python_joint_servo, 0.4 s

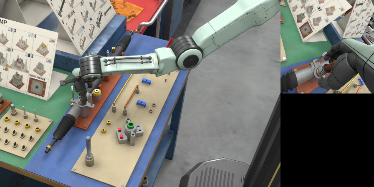R joints -31 49 47 -37 -93 85, 738 258 1025, 0 0 -100, 54 -84 0, 58, tips 20 18 148, 31 95 150, 8 95 150, -13 48 80. Torso joints 786. Camera 276 1249 2034, 16 -72 -68, -96 -26 5
arm.servo_j([-0.547, 0.849, 0.815, -0.646, -1.630, 1.490])
arm.gripper.move(0.058)
arm.move_thumb(0.020, 0.018, 0.148)
arm.move_index(0.031, 0.095, 0.150)
arm.move_middle(0.008, 0.095, 0.150)
arm.move_ring(-0.013, 0.048, 0.080)
torso.move(0.786)

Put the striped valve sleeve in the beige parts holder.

arm.servo_j([-0.547, 0.848, 0.815, -0.646, -1.625, 1.493])
arm.gripper.move(0.053)
arm.move_thumb(0.020, 0.022, 0.148)
arm.move_index(0.031, 0.091, 0.150)
arm.move_middle(0.009, 0.091, 0.150)
arm.move_ring(-0.014, 0.048, 0.079)
